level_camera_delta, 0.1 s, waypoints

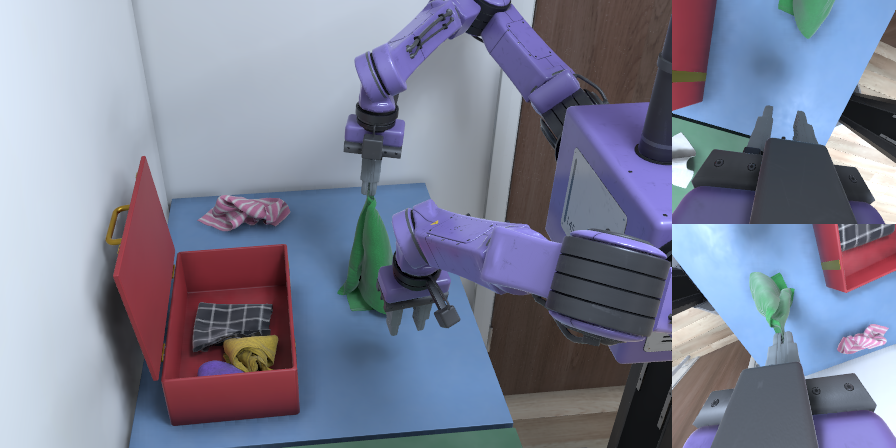R 46 664 1073, -8 100 2, -99 -8 13, 2. L 94 766 837, -6 97 24, 97 0 25, 32. Base. Camera 890, -1 57 82, 100 2 0

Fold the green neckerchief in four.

R495535530500490497499 L504513533491496498500 B500500500
